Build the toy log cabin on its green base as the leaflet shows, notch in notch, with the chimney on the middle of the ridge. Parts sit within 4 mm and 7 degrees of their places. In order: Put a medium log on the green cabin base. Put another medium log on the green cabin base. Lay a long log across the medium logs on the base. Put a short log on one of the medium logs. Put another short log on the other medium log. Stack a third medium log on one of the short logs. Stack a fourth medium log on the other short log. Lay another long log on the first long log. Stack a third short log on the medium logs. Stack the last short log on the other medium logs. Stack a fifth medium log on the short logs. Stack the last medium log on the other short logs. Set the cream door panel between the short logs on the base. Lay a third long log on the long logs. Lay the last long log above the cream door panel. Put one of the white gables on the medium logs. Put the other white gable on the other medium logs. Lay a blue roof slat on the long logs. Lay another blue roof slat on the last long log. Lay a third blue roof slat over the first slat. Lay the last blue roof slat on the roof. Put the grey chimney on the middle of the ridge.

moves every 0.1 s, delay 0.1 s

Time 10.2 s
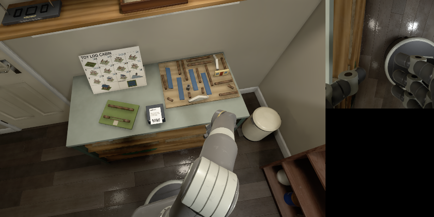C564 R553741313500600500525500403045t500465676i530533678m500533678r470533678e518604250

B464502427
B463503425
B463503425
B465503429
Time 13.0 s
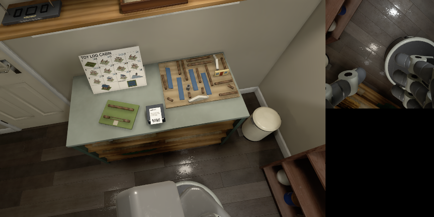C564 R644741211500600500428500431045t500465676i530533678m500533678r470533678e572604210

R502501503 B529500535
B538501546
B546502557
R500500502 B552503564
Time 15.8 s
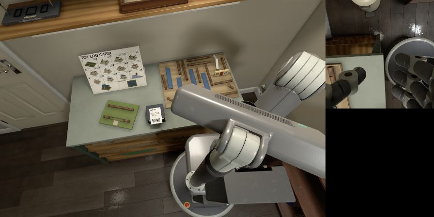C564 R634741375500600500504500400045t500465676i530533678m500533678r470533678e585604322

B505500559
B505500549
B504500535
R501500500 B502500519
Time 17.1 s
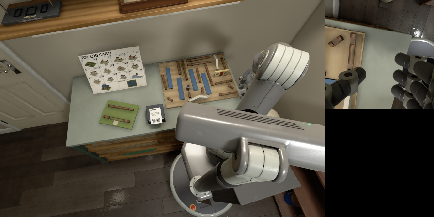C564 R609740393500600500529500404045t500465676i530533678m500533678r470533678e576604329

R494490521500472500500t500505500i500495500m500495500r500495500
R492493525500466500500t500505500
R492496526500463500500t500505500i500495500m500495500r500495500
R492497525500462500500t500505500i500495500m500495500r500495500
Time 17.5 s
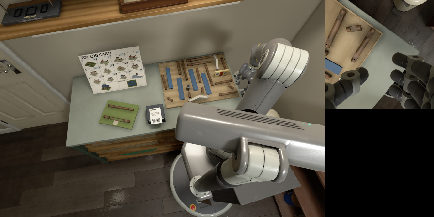C564 R606736403500600500569500428036t500469676i530528678m500528678r470528678e576605331

R493499523500462500500t500501500i500499500m500499500r500499500
R493499523500463501500t500506498i500497499m500497499r500497499e512507509
R493500522500463501500t500502500i500499500m500499500r500499500e513508509
R494500521501463500500t500505499i500497500m500497500r500497500e511508509
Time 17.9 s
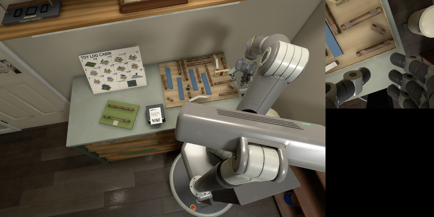C564 R602736412500600500596500472029t500473675i530525678m500525678r470525678e580608336

R493501521501462500500t500509497i500495499m500495499r500495499e511508510
R493502520500462500500t500499500i500501500m500501500r500501500e511509511
R494503521500463500500t500497501i500501500m500501500r500501500
R494504521500463500500i500502501m500502501r500502501
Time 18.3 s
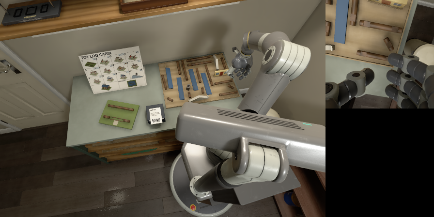C564 R599736423500600500593500537021t500478674i530522677m500522677r470522677e585612341

R494506520500462500500
R493509519500462500500t500499501
R494512519501463500500
R494515518501463501500e516518514
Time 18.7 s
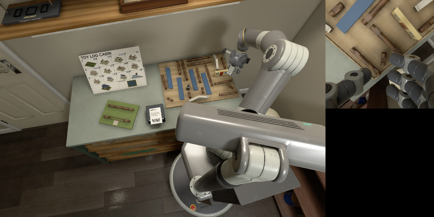C564 R596739431500600499562500578026t500474675i530524678m500524678r470524678e589618348

R495519516500463501500e517520514
R497523513500464500500e514519514
R497525509501468500500e512517512
R498524505501474500500e510515509
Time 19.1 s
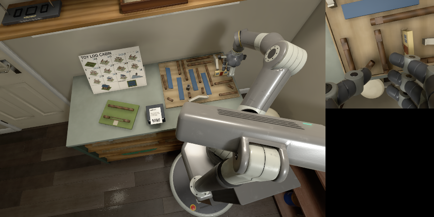C564 R594749438500600499503501600026t500474676i530524678m500524678r470524678e596626354

R499523502501483500500e508513508
R499520501501493500500e505510507
R500511500500498500500
R500503499
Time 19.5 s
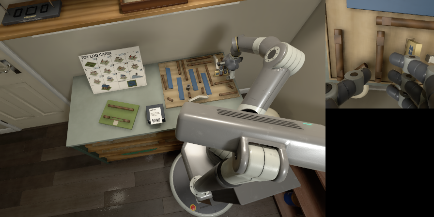C564 R593758439500600500482500598026t500474676i530524678m500524678r470524678e599632358

hold
hold
R500509500
R500518500
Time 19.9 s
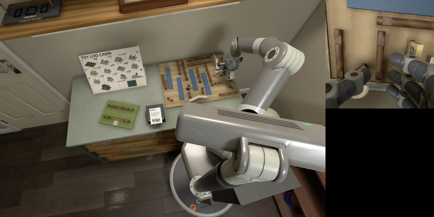C564 R594759439500600500482500598026t500474676i530524678m500524678r470524678e600633359

R500521501
R500521500
R501521500
R500520500
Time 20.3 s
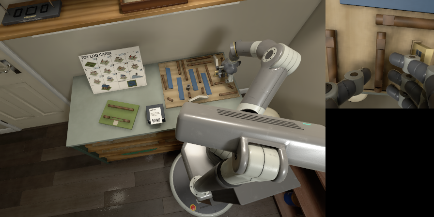C564 R594769439500600499482501598026t500474676i530524678m500524678r470524678e601637362

R500519500501500499500
R500518499
R500512500
R500506500
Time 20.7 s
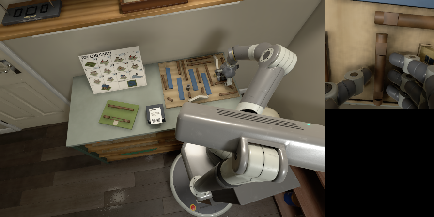C564 R594777439500600500482500598026t500474676i530524678m500524678r470524678e601642366

R500503500
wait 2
R500501499
R500500499t500504500i500496500m500496500r500496500
Rt500505500i500495500m500495500r500495500
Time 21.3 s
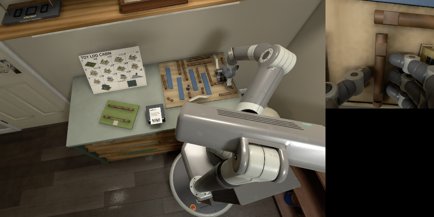C564 R594778440500600500482500598026t500474676i530523678m500524678r470524678e601643366

Rt500505500i500495500m500495500r500495500
Rt500501500i500499500m500499500r500499500
Rt500504498i500498499m500498499r500498499
Rt500508498i500496499m500496499r500496499
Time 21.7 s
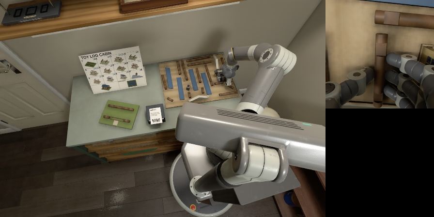C564 R594778439500600500482500598017t500478676i530519678m500519678r470519678e601642366

Rt500510496i500495498m500495498r500495498
hold
Rt500508497i500495498m500495498r500495498
Ri500495499m500495499r500495499
hold
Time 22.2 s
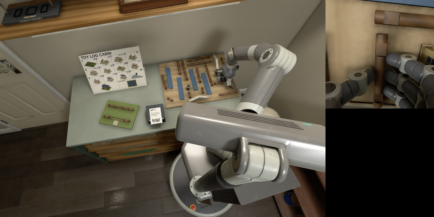C564 R594778439500600500482500598014t500481675i530518677m500518678r470518678e601642366

R500497500
R499484500e502493493
R497469499500499500500
R488456496501497501500
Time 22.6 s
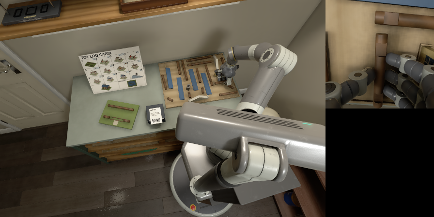C564 R594776439500600500482500598014t500481675i530518678m500518678r470518678e601641365

R474451492501494501500
R460459486501492500500
R448473482501491500500
R442486480501490501500e481480489
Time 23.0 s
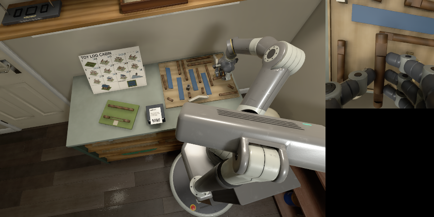C564 R583756435500600503474497596014t500481675i530518678m500518678r470518678e596627356

R441494479501489501500e483485493
R440498479502489501500e481488496
R439500479502489501500
R439500478502488502500
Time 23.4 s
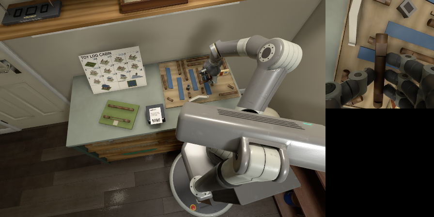C564 R560752427499600505460495592014t500481675i530518678m500518678r470518678e586619352

R440500478502487502500
R441500479502487502500
R440500479501488502500e481498505
R440499479501488502500e481499506
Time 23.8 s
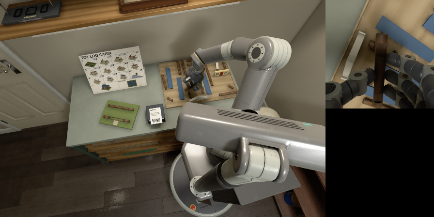C564 R530752416495600508442490581014t500481675i530518678m500518678r470518678e576616352

R440500479502487502500e479500506
R440500479502486503500
R440500479502487503500
R441499479502488503500
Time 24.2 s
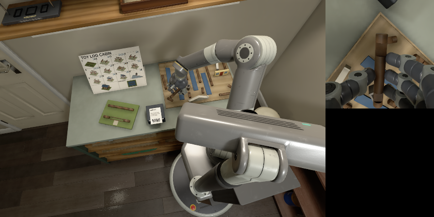C564 R503752406491599509427487567014t500481675i530518678m500518678r470518678e566616354

R440500479501487502500
R441500479501487502500e474508512
R441500479501488503500e473509512
R441500479501489503500e471510511
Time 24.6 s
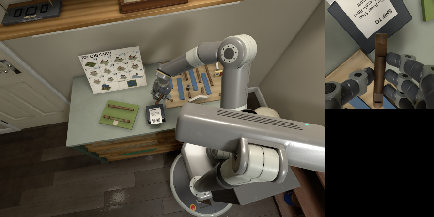C564 R476752396486599509416483551014t500481675i530518678m500518678r470518678e553618359

R440500479502489503500e469512509
R440500479501489503500
R440501479501490503500
R441505480501491503500
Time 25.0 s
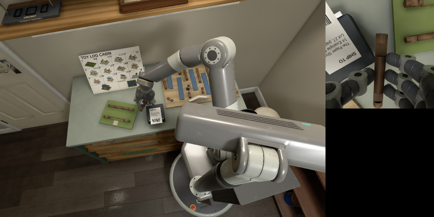C564 R449752386481598508409480536014t500481675i530518678m500518678r470518678e538624363

R444509481501492502500t500507498i500495498m500495498r500495498
R455517484501493502500
R468524488501494502500e473523508
R484525494
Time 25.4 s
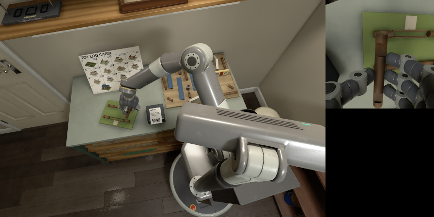C564 R425756377478597506406477524014t500480675i530517678m500517678r470517678e521633365

R495521499
R500512501
hold
hold
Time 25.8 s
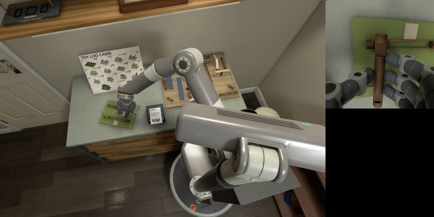C564 R420765375477597506405476521014t500480676i530517678m500517678r470517678e515639367

hold
R501500500
R500501500
R499506502
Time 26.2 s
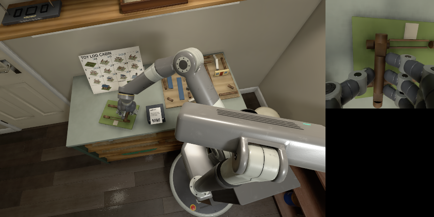C564 R420765375477597506405476521014t500480676i530517678m500517678r470517678e515639367

R497511503
R497514503
R499514501
R501511500
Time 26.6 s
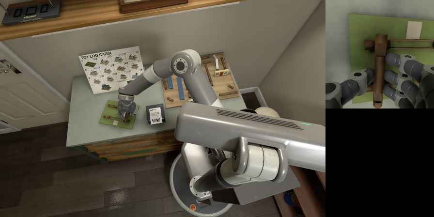C564 R419770376477597506405476521014t500480676i530517678m500517678r470517678e513642368

R501506500
R500503500
hold
hold
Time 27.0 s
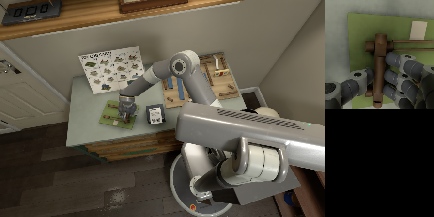C564 R419773376477597506405476521014t500480675i530517677m500517678r470517678e512644369

Rt500506498i500497499m500497499r500497499
Rt500502500i500499500m500499500r500499500
Rt500499500i500501500m500501500r500501500
Rt500498500i500502500m500502500r500502500
Rt500497500i500503500m500503500r500503500
Rt500496500i500504500m500504500r500504500
Rt500495500i500505500m500505500r500505500
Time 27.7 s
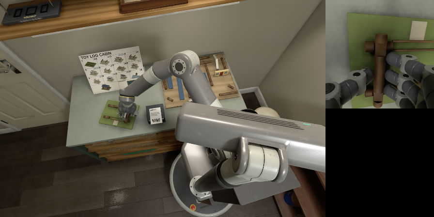C564 R419773376477597506405476521018t500478676i530519678m500519678r470519678e512644369

hold
Ri500503500m500503500
hold
R501499500r500501500
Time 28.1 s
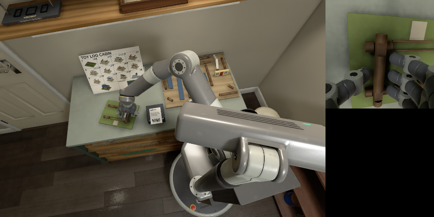C564 R419773376477597506405476521027t500473676i530524678m500524678r470524678e512644368

R501492500
R500484500
R500480500
R500481500
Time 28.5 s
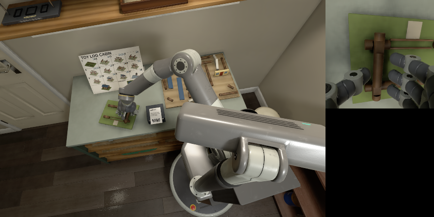C564 R419770376477597506405476521028t500473676i530525678m500525678r470525678e513641368

R500489500
hold
R500500500
hold
R501498501t500501500
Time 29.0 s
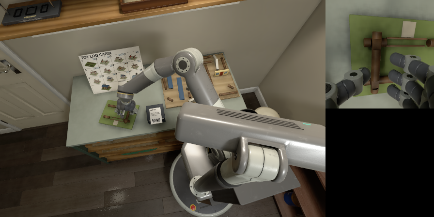C564 R419765376477597506405476521028t500473676i530525678m500525678r470525678e515639367

R508492509t500504499i500499500m500499500r500499500
R517487519499499499500t500501500i500501500m500501500r500501500
R530488533499498498500t500503499i500499500m500499500r500498500e531499513
R539493544499497498500t500499500r500499500
